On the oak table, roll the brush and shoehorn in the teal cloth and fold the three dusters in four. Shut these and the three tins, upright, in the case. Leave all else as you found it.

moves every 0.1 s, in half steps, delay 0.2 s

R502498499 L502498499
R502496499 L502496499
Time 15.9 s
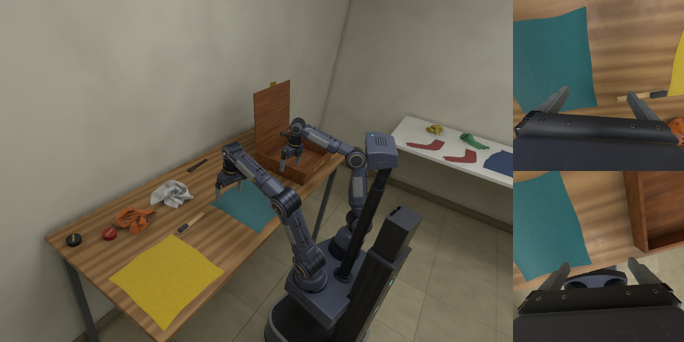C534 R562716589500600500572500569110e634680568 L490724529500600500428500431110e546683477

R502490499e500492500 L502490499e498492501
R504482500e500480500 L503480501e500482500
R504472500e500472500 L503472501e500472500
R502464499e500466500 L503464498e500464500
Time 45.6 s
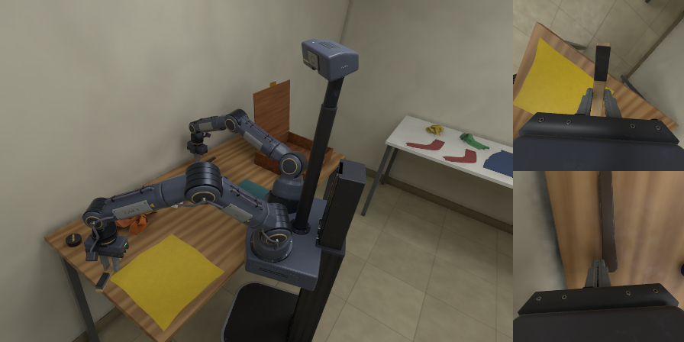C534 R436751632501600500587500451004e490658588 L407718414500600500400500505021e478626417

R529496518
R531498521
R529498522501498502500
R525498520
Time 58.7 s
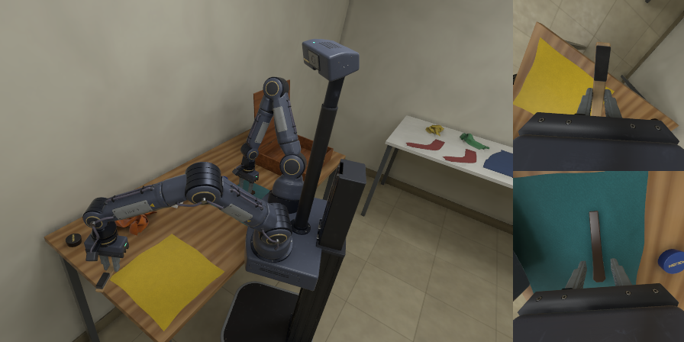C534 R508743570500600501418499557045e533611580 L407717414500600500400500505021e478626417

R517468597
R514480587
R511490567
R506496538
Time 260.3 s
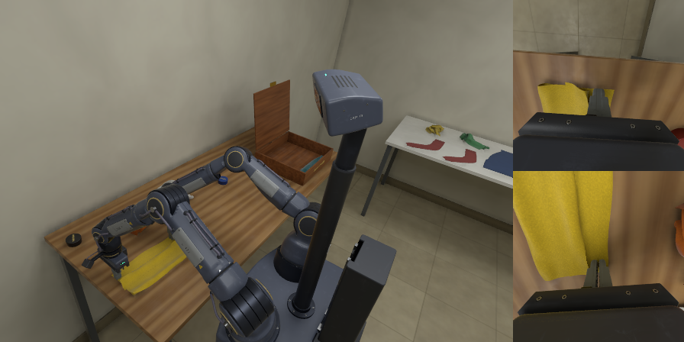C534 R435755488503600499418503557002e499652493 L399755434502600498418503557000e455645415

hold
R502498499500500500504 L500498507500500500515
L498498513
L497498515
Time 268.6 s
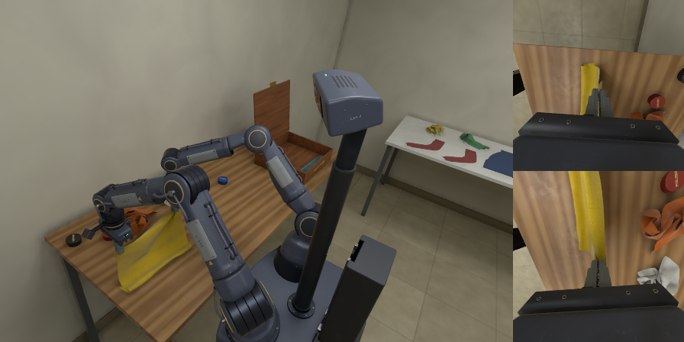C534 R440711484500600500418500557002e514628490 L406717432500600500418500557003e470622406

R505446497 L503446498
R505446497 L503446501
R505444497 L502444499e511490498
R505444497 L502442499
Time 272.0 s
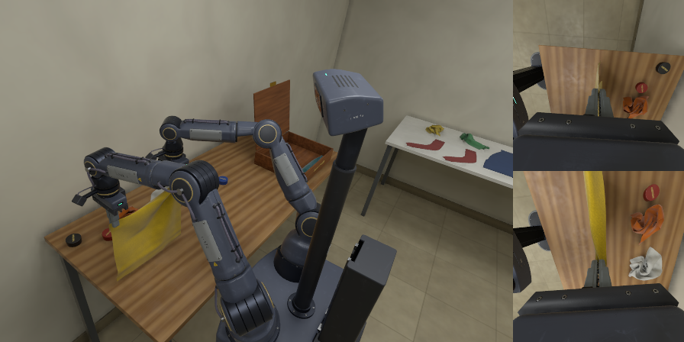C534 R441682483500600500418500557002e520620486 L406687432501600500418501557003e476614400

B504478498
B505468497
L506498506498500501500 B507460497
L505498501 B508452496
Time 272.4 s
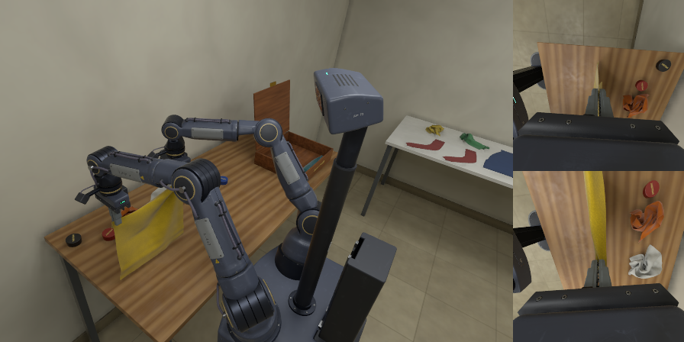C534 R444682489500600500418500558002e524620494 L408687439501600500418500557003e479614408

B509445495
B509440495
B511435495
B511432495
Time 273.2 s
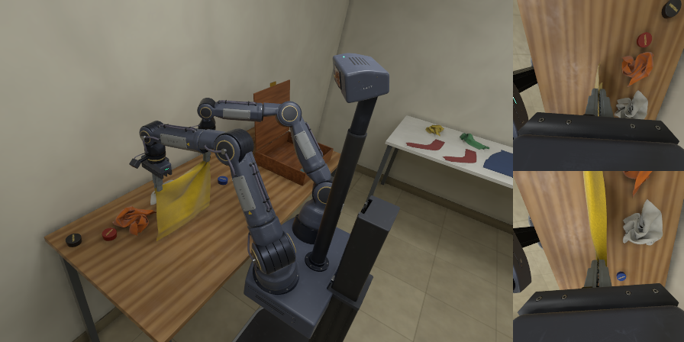C534 R465682536500600500420500560002e544620537 L428687486500600499420501559003e497614452

B510440495
B509445496
B508452496
B507460496
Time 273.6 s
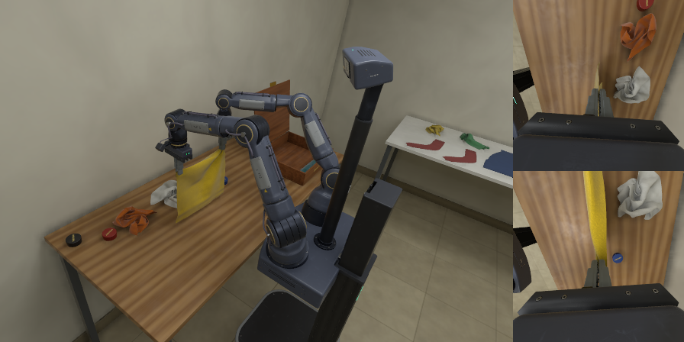C534 R479682567500600500421500561002e559620568 L442687518500600499421501561003e511614484

B505469497
B504478498
B502487499
hold
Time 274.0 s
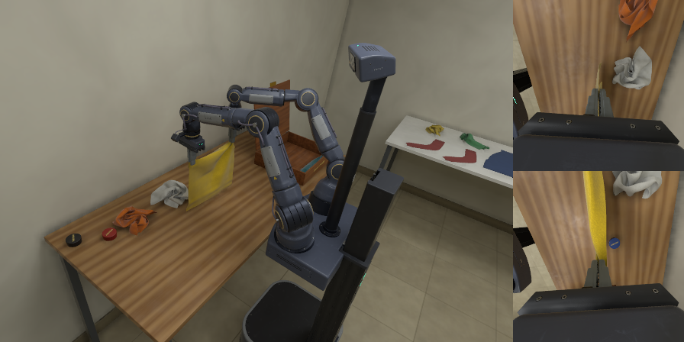C534 R487682582500600500421500562002e566620581 L449687534500600499421501562003e517614497

hold
hold
hold
hold
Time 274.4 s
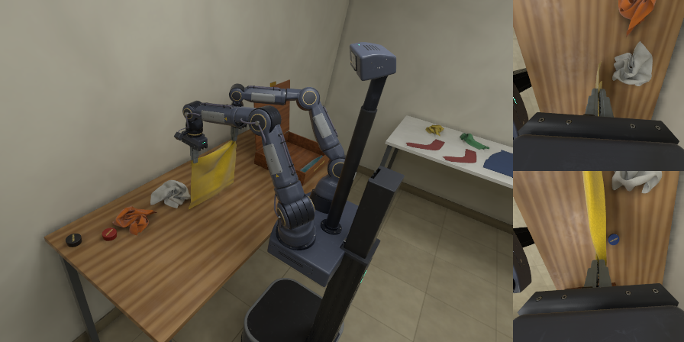C534 R488682584500600500422500562002e567620582 L450687535500600499421501562003e518614499

hold
hold
hold
hold
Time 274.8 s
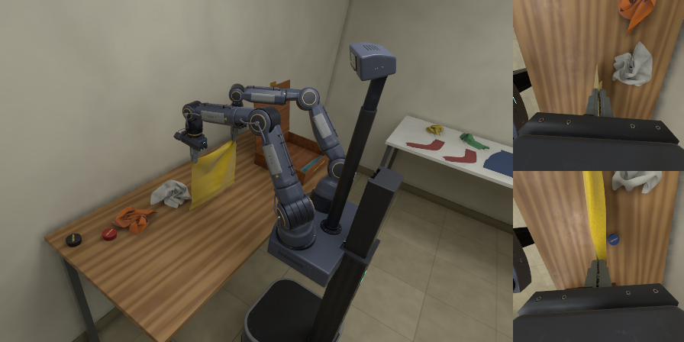C534 R488682584500600500422500562002e567620582 L450687535500600499421501562003e518614499

hold
hold
hold
hold
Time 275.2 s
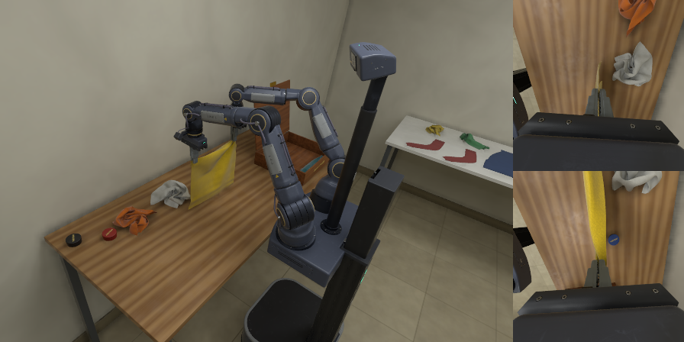C534 R488682584500600500422500562002e567620582 L450687535500600499421501562003e518614499

hold
hold
hold
hold
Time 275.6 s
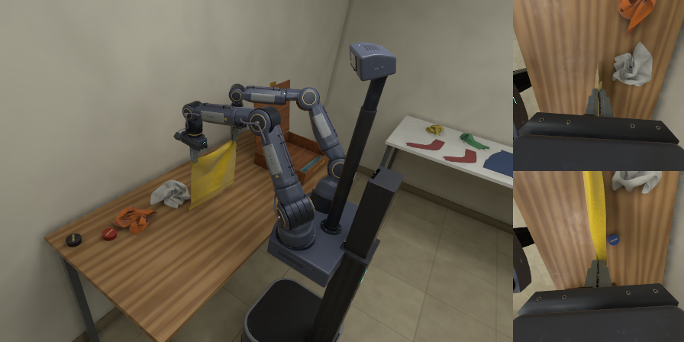C534 R488682584500600500422500562002e567620582 L450687535500600499421501562003e518614499

R506504503500498500500 L509504499500498500500
R509510508500496500500 L515508503500496500500
R513516511500494500500 L524514505501496502500
R516520512500494500500 L530518504501494502500
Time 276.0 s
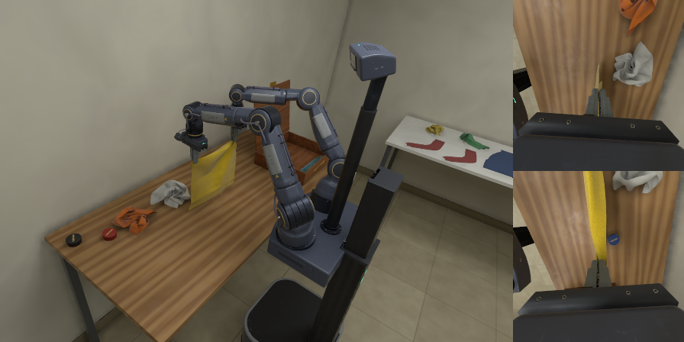C534 R489683585500600500421500561002e567620582 L451688535500600499420501561003e518614499

R519520510501494502500 L533518501500494500500
R520520507501494502500 L532518500500496500500
R526518501 L532518495
R530518496 L533518493
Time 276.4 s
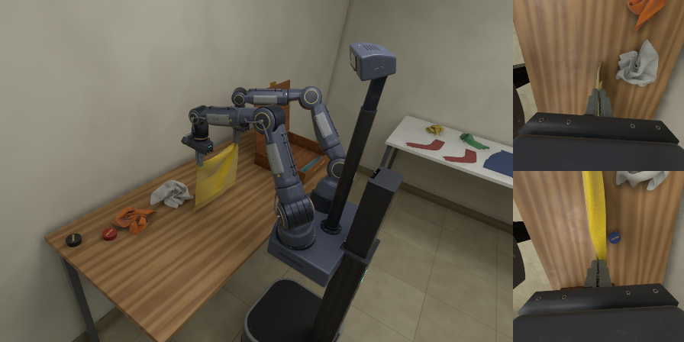C534 R492687587500600500418500558002e569620584 L456692536500600500418500558003e521612498

R533518490 L532516491
R532518488 L531518489
R530518485 L527520487
R527520482 L525520483
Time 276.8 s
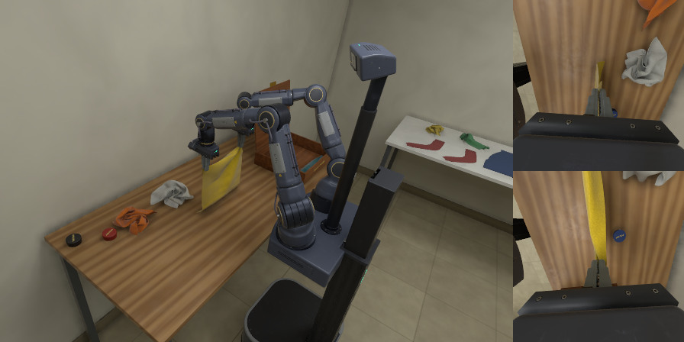C534 R498691586500600500418499557002e574617585 L463696535500600500418500557003e525610496

R525520483 L524520481
R523522484 L525522483
R523522484 L525522483e511496498
R525522483 L523522484
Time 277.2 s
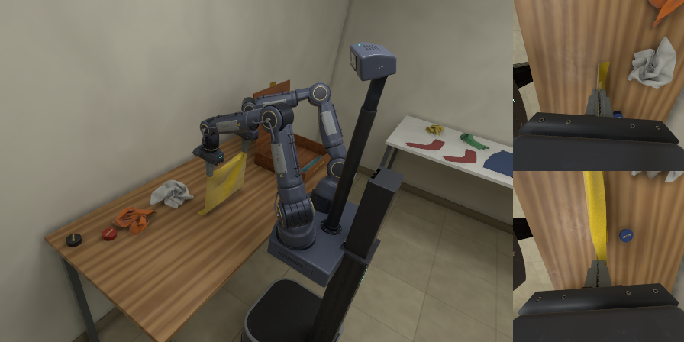C534 R503696582500600500418499557002e578615585 L468701531500600500418500558003e527608494

R525522483 L523522484
R525524483 L525522483
R525524483 L525524483
R523522484 L523524484500498500500
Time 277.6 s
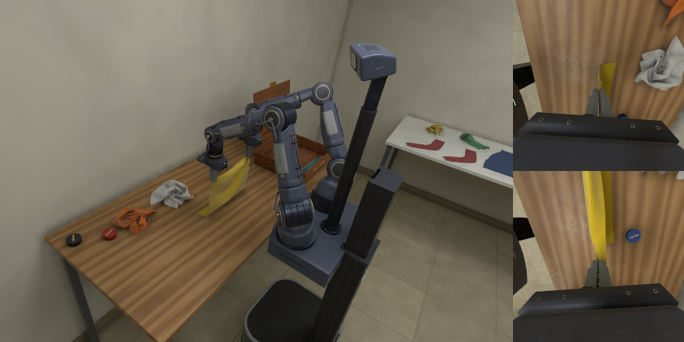C534 R508701579500600500418500557002e581614585 L472706528500600500418500558003e529607492

R523522484 L523524484
R523522484 L523522484
R523522484 L523522484
R525524483 L525522483
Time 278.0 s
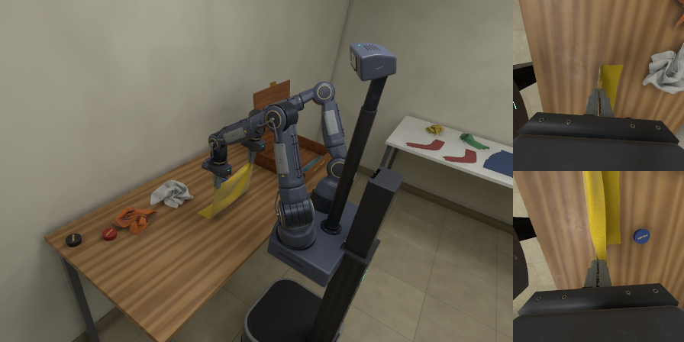C534 R512706576500600500418500557002e582613585 L477711525500600500418500557003e530606491

R525524483 L525522483
R523524484 L523522484
R523524484 L523524484
R523524484 L523524484e503500505
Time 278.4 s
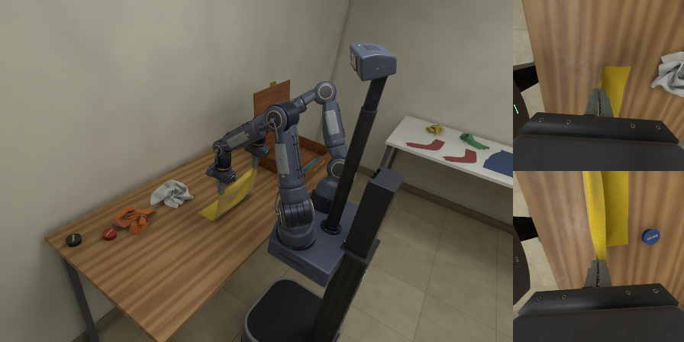C534 R517711572500600500418500557002e583612584 L482716522500600500418500557003e531605490

R523522484 L523524484e504500507
R523522484 L523524484
R523522484 L523522484
R523522484 L523522484
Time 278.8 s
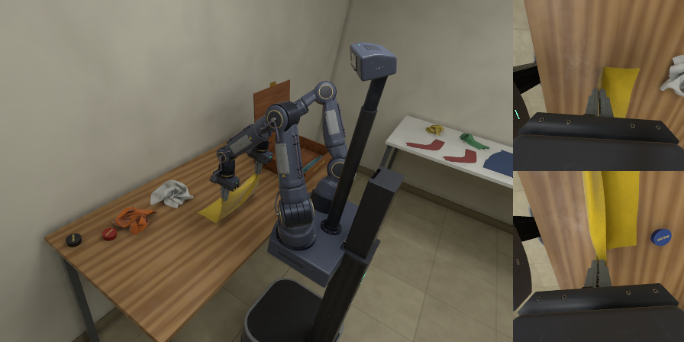C534 R522717569500600500418500557002e583612584 L486722519500600500418500557003e531605490

R521522485 L521520485
R518520487 L520518486
R516514491 L516514491
R512510493 L512510493
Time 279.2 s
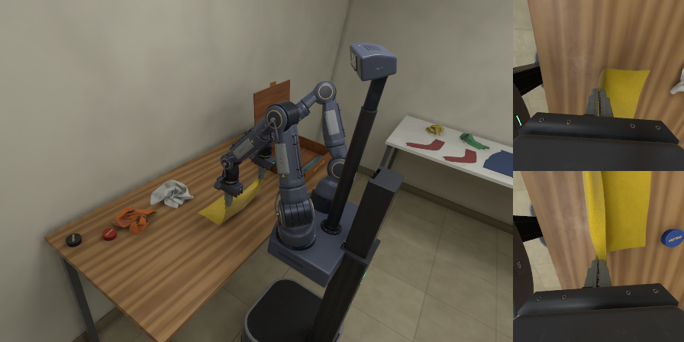C534 R526722566500600500418500557002e583612583 L491727515500600500418500557003e531606490

R507504496 L507506496
hold
L502498499
hold
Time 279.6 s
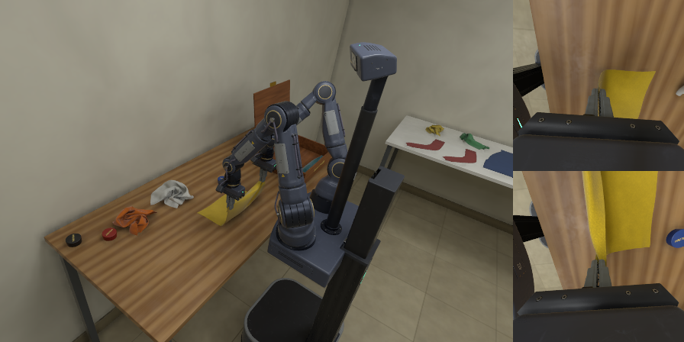C534 R528724565500600500418500557002e583612583 L492729514500600500418500557003e530606491

hold
hold
R495502503 L495502503501500502500
R489506509501500502500 L488504507502500503500
R480508514503500505500 L484506512503500505500
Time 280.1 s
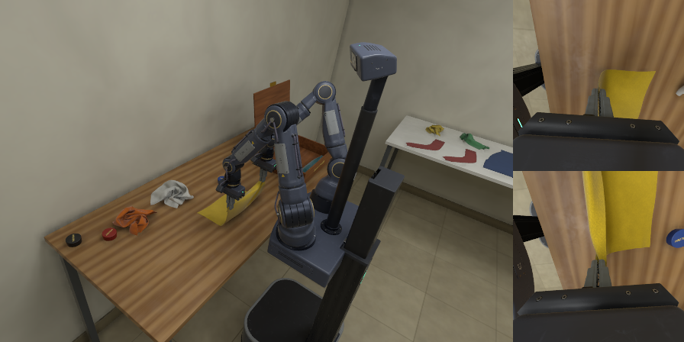C534 R528724565500600500418500557002e583612583 L493729514500600500418500557003e531606491

R473510518504500507500 L481506516505502504500
R472510519504500507500 L480508517506502506500
R474512520504500507500 L477508516504500507500
R474512520506500506500 L477508516504500507500
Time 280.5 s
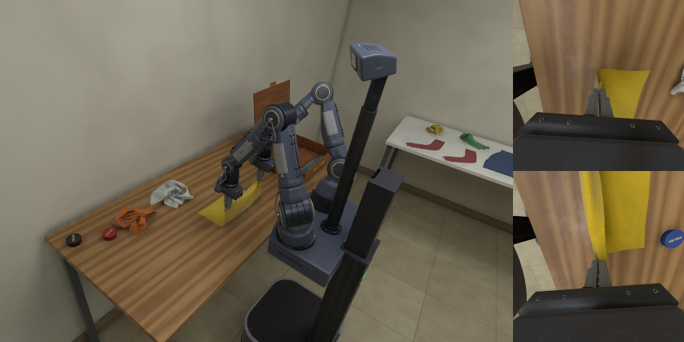C534 R523726568497600502418497557002e580613583 L489730517497600502418497557003e529607492

R473514518506500506500 L478508518504500507500
R472514516504500507500 L477510516506500506500
R475514517504500507500 L479510515506500506500
R474514520504500507500 L479510515505500509500
